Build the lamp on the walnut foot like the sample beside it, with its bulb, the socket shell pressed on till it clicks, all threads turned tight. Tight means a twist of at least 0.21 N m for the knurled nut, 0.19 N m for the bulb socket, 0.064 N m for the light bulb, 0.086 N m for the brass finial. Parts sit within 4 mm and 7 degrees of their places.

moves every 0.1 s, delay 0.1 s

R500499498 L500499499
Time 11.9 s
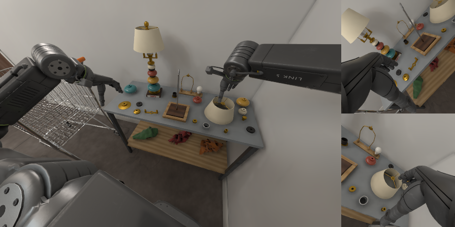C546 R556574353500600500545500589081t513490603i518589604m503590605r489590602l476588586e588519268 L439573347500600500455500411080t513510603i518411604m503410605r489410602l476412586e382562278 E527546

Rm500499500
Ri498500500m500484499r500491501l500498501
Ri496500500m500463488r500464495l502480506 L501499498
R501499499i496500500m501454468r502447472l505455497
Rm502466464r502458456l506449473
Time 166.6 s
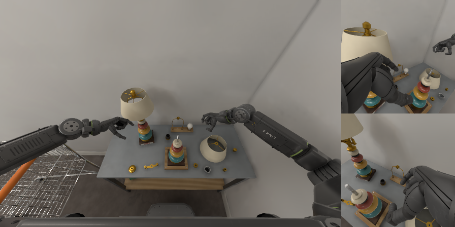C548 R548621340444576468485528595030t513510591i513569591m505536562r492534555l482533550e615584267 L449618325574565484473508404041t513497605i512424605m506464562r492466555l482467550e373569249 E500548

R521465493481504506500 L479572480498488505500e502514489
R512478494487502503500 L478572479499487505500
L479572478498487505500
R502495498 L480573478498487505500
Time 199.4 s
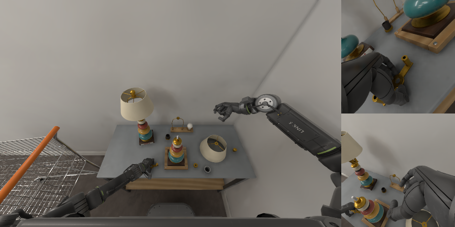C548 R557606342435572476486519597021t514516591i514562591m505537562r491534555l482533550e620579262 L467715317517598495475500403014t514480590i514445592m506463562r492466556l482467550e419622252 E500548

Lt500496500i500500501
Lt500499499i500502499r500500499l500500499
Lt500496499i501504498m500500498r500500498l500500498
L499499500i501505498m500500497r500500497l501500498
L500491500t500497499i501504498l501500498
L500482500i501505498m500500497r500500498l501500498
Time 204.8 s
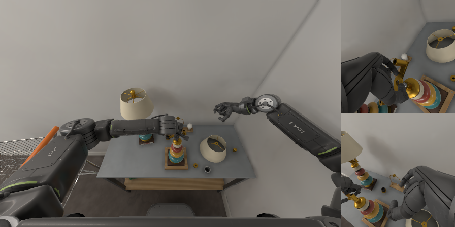C548 R556606342435572476486519597021t514516591i514562591m505537562r491534555l482533550e620579261 L511633331504599490459493409012t515478591i515445592m506462553r492464547l482465543e424584302 E500548

L499511498t500497498m500501501l500500501
Lr500500501
L498504499
Lt499498499i500505498m500500501r500501501
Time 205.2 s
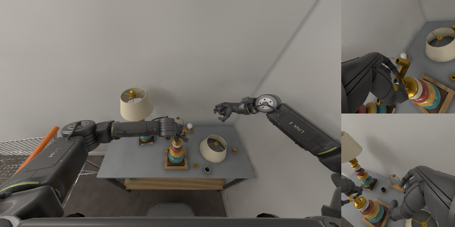C548 R556606342435572476486519597021t514516591i514562591m505537562r491534555l482533550e619579261 L511636331504599490459492409011t515478591i515445592m506463554r492464548l481465544e424586302 E500548

Lr500501501l501501501
hold
Lt500497498i501506497
L498499499t499496498i501507497r500499499l500499499
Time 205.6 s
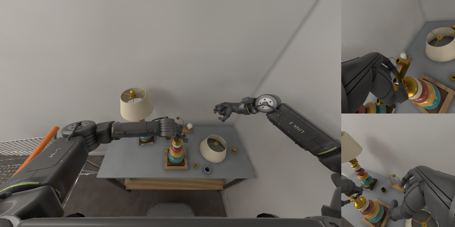C548 R556606342435572476486519597021t514516591i514562591m505537562r491534555l482533550e619579261 L511637331504599490459492409011t515478591i515445592m506463555r492465549l482466544e424586302 E500548

L498495499m500500499
L498491499r500499498
L498487499m500500498
L498486499
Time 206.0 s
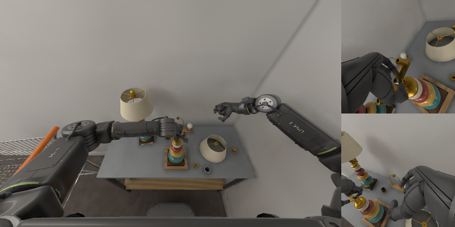C548 R556606342435572476486519597021t514516591i514562591m505537562r491534555l482533550e619579261 L511635331504599490459492409011t515478591i515445592m506463553r492464547l482465543e424585302 E500548

L498489499
Le500494503
hold
hold
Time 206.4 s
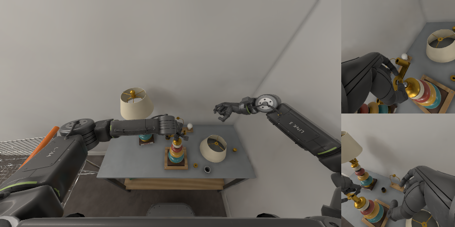C548 R556606342435572476486519597021t514516591i514562591m505537562r491534555l482533550e620579261 L511632331504599490459492409011t514478591i514445592m506463553r492464547l482465543e424583303 E500548

hold
hold
L500493498501500502500e504489506
L500487499502499505500e509480511
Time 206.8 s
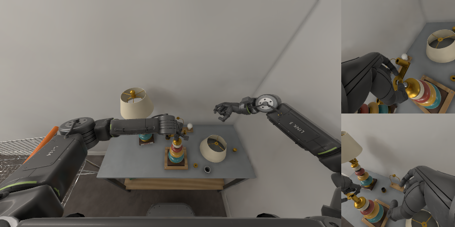C548 R556606342435572476486519597021t514516591i514562591m505537562r491534555l482533550e620579261 L511632331504599490459492409011t514478591i514445592m506463553r492464547l482465543e424583303 E500548

L502487499504498508500e516471516
L502491499504498511500e520471516
L503496499505498512500e523473515
L502498500505498512500e523479512
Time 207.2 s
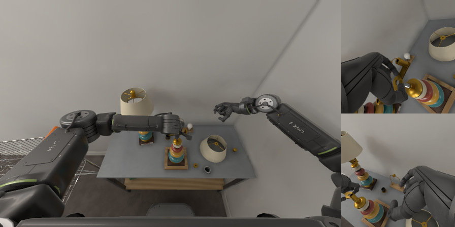C548 R556607342435572476486519597021t514516591i514562591m505537562r491534555l482533550e620579261 L512629331495600494461492408011t514478591i514445592m506463553r492464547l482465543e430574308 E500548

hold
L499499499502499505500
hold
L498499499
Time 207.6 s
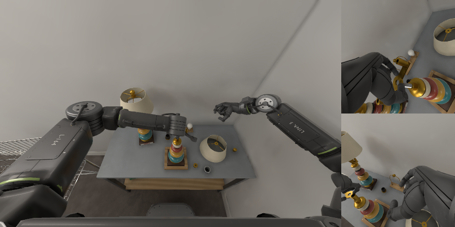C548 R556606342435572476486519597021t514516591i514562591m505537562r491534555l482533550e619579261 L512629332486599497464492407011t514478591i514445592m506463553r492464547l482465543e433571310 E500548

L499499499
hold
hold
L499502499502497501500e506495502
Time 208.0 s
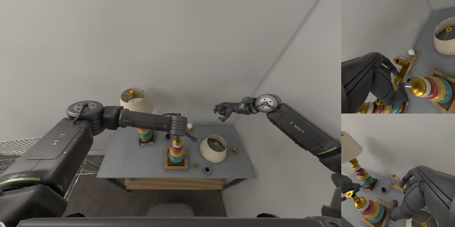C548 R556606342435572476486519597021t514516591i514562591m505537562r491534555l482533550e620579261 L512629332486599497464492407011t514478591i514445592m506463553r492464547l482465543e434571310 E500548

L499504498504494502500e512486505
L499505498505492503500e517480507
L499505498505492503500e518481506
Le512486504
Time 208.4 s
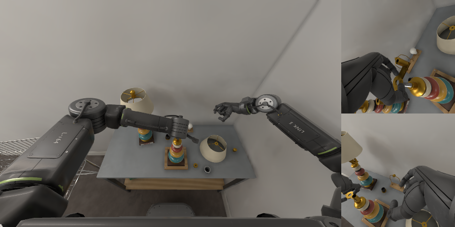C548 R556606342435572476486519597021t514516591i514562591m505537562r491534555l482533550e620579261 L512630332484599500469495405011t514478591i514445592m506463553r492464547l482465543e438566311 E500548

L498501499502497501500
hold
hold
hold
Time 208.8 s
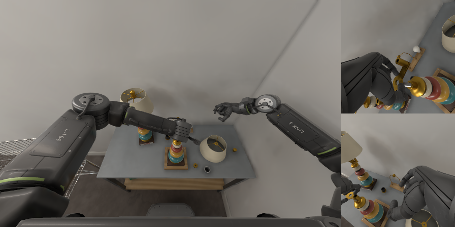C548 R556607342435572476486519597021t514516591i514562591m505537562r491534555l482533550e619579261 L511631332483598502473497404011t514478591i514445592m506463553r492464547l482465543e439565312 E500548

hold
L500500498e503496501
L500502498e505492502
L499505498e506492502
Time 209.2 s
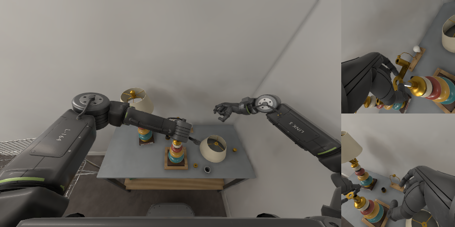C548 R556607342435572476486519597021t514516591i514562591m505537562r491534555l482533550e620579261 L511631332483598502473497404011t514478591i514445592m506463553r492464547l482465543e440564312 E500548

L499508499e506495501
L498510499e506496501
L499510499e506496501
hold
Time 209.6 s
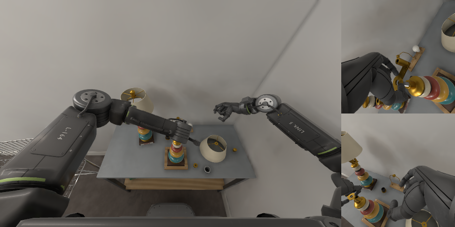C548 R556607342435572476486519597021t514516591i514562591m505537562r491534555l482533550e619579261 L511634331482598502473497404011t514478591i514445592m506463553r492464547l482465543e442562312 E500548

L499503499
hold
hold
hold
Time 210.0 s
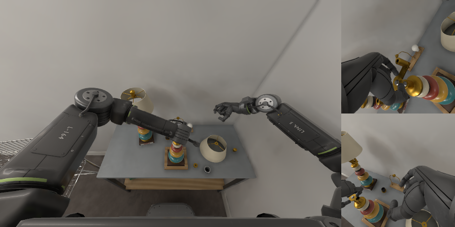C548 R556606342435572476486519597021t514516591i514562591m505537562r491534555l482533550e620579261 L511635331483598502473497404011t514478591i514445592m506463553r492464547l482465543e442561312 E500548

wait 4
L498504499
L498509499
L498512499
L499513499
L499509498
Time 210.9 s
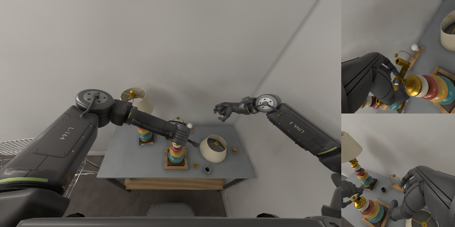C548 R556606342435572476486519597021t514516591i514562591m505537562r491534555l482533550e620579261 L511638332482598502473497404011t514478591i514445592m506463553r492464547l482465543e442563312 E500548

Lt500497499i501506497
Lt500499499i500502499
Lt500501500i500499500
Li500498500
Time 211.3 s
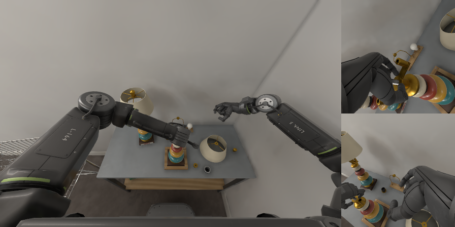C548 R556606342435572476486519597021t514516591i514562591m505537562r491534555l482533550e619579261 L511639331483598502473497404011t514478591i514445592m506462552r492464547l482465543e443564312 E500548

Lt500503500i500497500
Lt500503500i500497500
Lt499506500i499494500m500500502r500501501l500500501
Lt499505500i499493500m500502504r500500503l500502502
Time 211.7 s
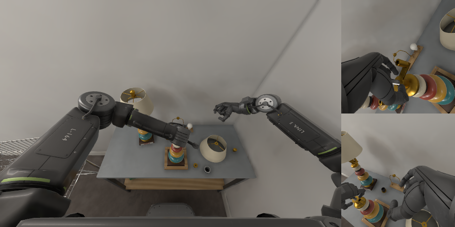C548 R556606342435572476486519597021t514516591i514562591m505537562r491534555l482533550e619579261 L511639331482598502473497404018t514482591i514441592m506462552r492464547l482465543e443564312 E500548

Lm500501508r500502505l500501502
Li500498499r500501503l501501504
Lm499499511r500502503
Lm499499510r500501503l500500503
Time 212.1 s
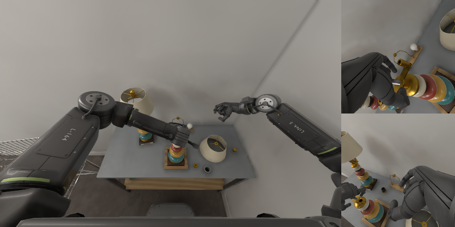C548 R556606342435572476486519597021t514516591i514562591m505537562r491534555l482533550e619579262 L511639332483598502473497404023t513485591i514436592m506464556r492466552l482467547e443564313 E500548

Lm499498510
Lm500497510r500500502l500500501
L498504501m500498509l501501501
Lm500497509
Lm499497509
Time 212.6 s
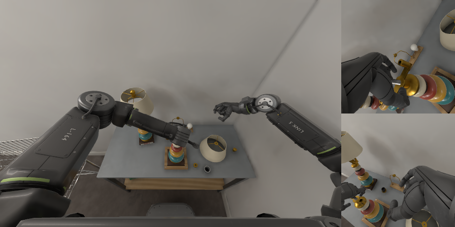C548 R556606343435572476486519597021t514516591i514562591m505537562r491534555l482533550e619579263 L512638332483598502473498404022t513485591i514436591m505465561r492467555l482467550e443564313 E500548

Lm499496509
Rt500498503i500503505m500500504 Lm499496510
Rt500492510i501511512m499504519
Rt502482513i503520512m499523536
Rt501478509i503519507m500544537 Lm500496509
Rt499483502i505513501m501546521
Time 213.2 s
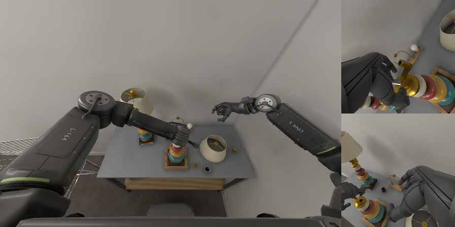C548 R556606343435572476486519597049t515503603i515580604m504549593r491534555l482533550e619580263 L512638332483598502473498404022t513485591i514436591m505464562r492467555l482467550e443564313 E500548

Rt498492499i504506499m501529505
Rt498496499m501514499
Lm500496509
Rm500503500
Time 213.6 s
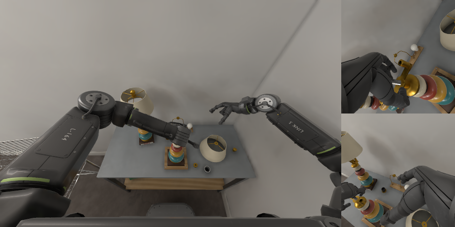C548 R556606343435572476486519597081t513490603i519587605m505588605r491534555l482533550e619580263 L512638332483598502473498404023t513485591i514436591m505464562r492467555l482467550e443564313 E500548

hold
R498502500500499499500t500503501i501498500m500496500 L498503500
R494515497502498494500t500508501i501493500m500490500 L500490500e502490501
R490532493503496489500t500511501i500490500m500487500 L501475500499500499500e503472503
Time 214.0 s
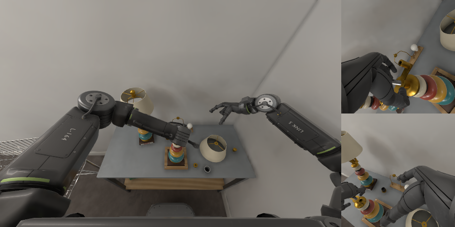C548 R556607343436573476486519597079t512493604i520583606m505585605r491534555l482533550e619580263 L512638332482598502473497404023t513485591i514436591m506463564r492467555l482467550e443563313 E500548

R485549489505494483500t500512500i500492499m500487500 L496460499497500496500m499497506e492460503
R482560485507492479500t500512500i500491499m500488500 L488449497494501493500m500500497e470463500
R481566481508491477500t500512500i500490500m500489500 L472446495489503487500m500502495e440472491
R482568479508491478500t500505500i500498500m500498500 L458446494485504483500m500502495e421477482
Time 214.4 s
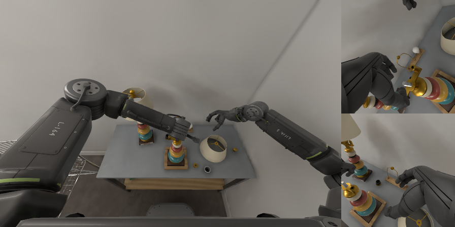C548 R552624338454586477482516597049t512508605i520570605m505569605r491534555l482533550e617584262 L509624331488599497472494404024t513485591i514436591m505461567r492467555l482467550e435552312 E500548

R485570477508491480500t501509500i500496500m500496500r500500499l501500498 L448449495482504479500m500502496
R490570476507491482500t500503500i500497500m500498500r500500501l501500500 L443451495480503477500
R496570473506492485500t500503500m500497500r501500500 L441456494480499476500
R501570471505492487500t500499500m500499500r500500501l500500501 L439459492481494476500
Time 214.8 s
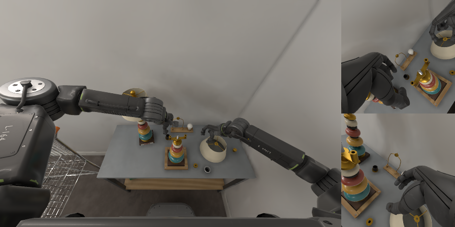C548 R550651331476595481475513596039t513514605i520566605m505565605r492534555l483533550e614591260 L492609329514596475466480408023t513485591i514436591m505463563r492467555l482467550e409548302 E500548

R503569470506491489500 L436464489483487476500
R505569470507489490500 L434469486484481475500
R504570471508486490500 L433477484487476476500
R504570473510483491500 L436483484489473477500
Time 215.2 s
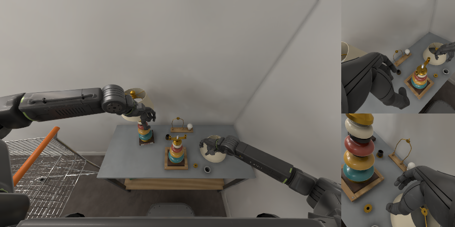C548 R551670323487598485467510594040t513513605i520566605m505565605r492534556l482533550e611598255 L475600325540585466476473407023t513485591i514436591m505463563r492467555l482467550e385550282 E500548

R503570476511481491500 L445488485493474481500
R504568478512480493500 L457493487495478485500
R503558482511482494500 L474495491497485491500
R503545486509486496500 L487498495
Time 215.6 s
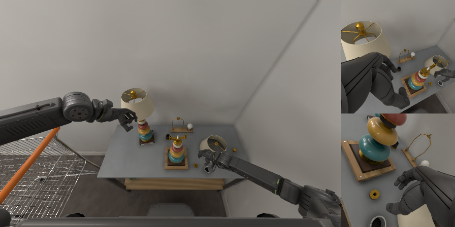C548 R553692317498600495448503586040t513513605i520565605m505565605r492534556l482533550e607605254 L461597322563573473495470405023t513485591i514436591m505463563r492467555l482467550e375552262 E500548

R502527492
R501514495503496499500
hold
hold
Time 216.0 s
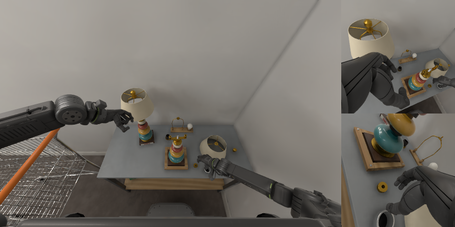C548 R553699315500600500442500582040t513513605i520565605m505565605r492534556l482533550e604607253 L460597322564572474497469405023t513485591i514436591m505463563r492467555l482467550e374553260 E500548

hold
hold
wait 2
R501499500 L501500499
R501499501 L502500499
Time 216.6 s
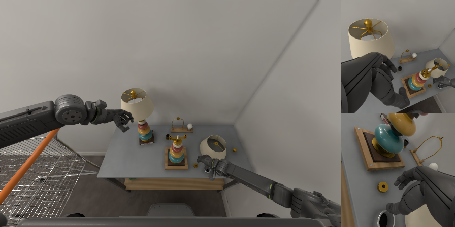C548 R553699315500600500442500582040t513513605i520565605m505565605r492534556l482533550e604607253 L460597322564572474497469405023t513485591i514436591m505463563r492467555l482467550e374553260 E500548

hold
hold
R500500499
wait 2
R489507502
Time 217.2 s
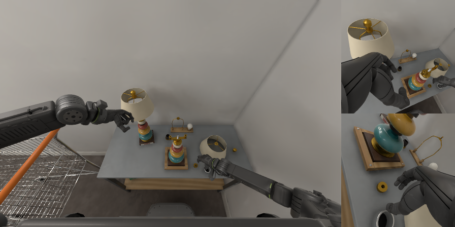C548 R553699315500600500442500582040t513513605i520565605m505565605r492534556l482533550e604607253 L460597322564572474497469405023t513485591i514436591m505463563r492467555l482467550e374553260 E500548

R479515506
R475523507
R478526506
R486526504
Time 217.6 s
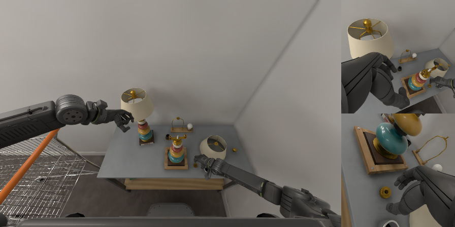C548 R547705317500600500442500582040t513513605i520565605m505565605r492534556l482533550e597612255 L460597322564572474497469405023t513485591i514436591m505463563r492467555l482467550e374553260 E500548

R492524502
R497517500
hold
R500503499
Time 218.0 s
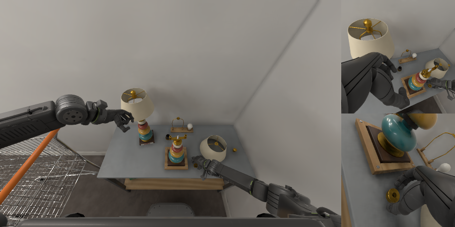C548 R545711318500600500442500582040t513513605i520565605m505565605r492534556l482533550e592615257 L460597322564572474497469405023t513485591i514436591m505463563r492467555l482467550e375553260 E500548

Rt500503500i500497500m500498500
Rt500505500i500495500m500495500
Ri500495500
Rt500504500i500495500m500495500
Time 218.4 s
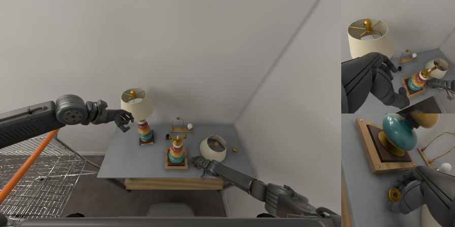C548 R545711318500600500442500582031t513517605i520560605m505561605r492534556l482533550e591615258 L460597322564572474497469405023t513485591i514436591m505463563r492467555l482467550e375553260 E500548

Rt500504500i500495500m500495500
Rt500504500i500494500m500495500
Rt500505500i500494500m500495500
Rt500502500i500498500m500499500
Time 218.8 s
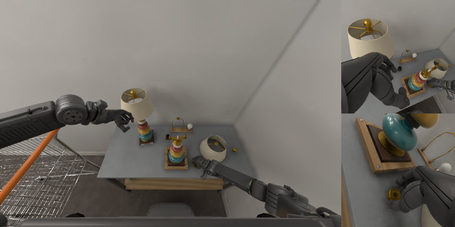C548 R545711318500600500442500582024t513519605i520556606m505556606r492534556l482533550e592615258 L460597322564572474497469405023t513485591i514436591m505463563r492467555l482467550e375553260 E500548

Rt500508498i499498499m500498499r500500499l500500499
Rt501513497i499496498m500496498r500500497l500500498
R500498499i499494498l501500498
R500490499t501513497i499492498m500493498r500500498l501500498
R500482499r500500498l501500498
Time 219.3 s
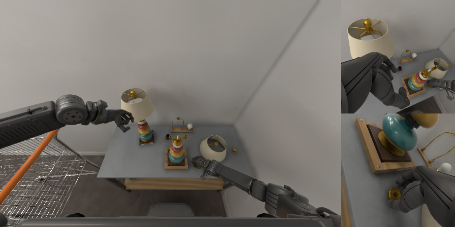C548 R545711318500600500442500582023t513521605i520556605m505556605r492534553l483533548e592615257 L460597322564572474497469405023t513485591i514436591m505463563r492467555l482467550e375553260 E500548

R501477499r500500498
R500478499m500494498r500500498l500500498
R501484499
R500490499500500500500r500500498l500500498
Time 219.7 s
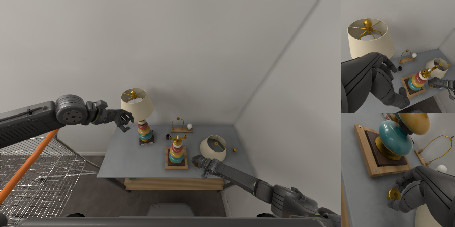C548 R545705318500600500442500582023t513520605i520556605m505556605r492534551l482533546e596613256 L460597322564572474497469405023t513485591i514436591m505463563r492467555l482467550e374553260 E500548

hold
Rr500501498l500501498
hold
hold
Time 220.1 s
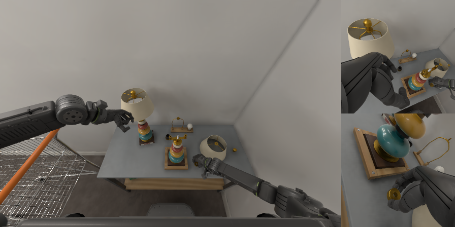C548 R545703318500600500442500582023t513520605i520556605m505556605r492534549l482534544e597613255 L460597322564572474497469405023t513485591i514436591m505463563r492467555l482467550e375553260 E500548

R494484501500497501500e507496502
R488468502501493503500r500501499l500501499
R481449504501490505500
R478439504501488505500e526469522
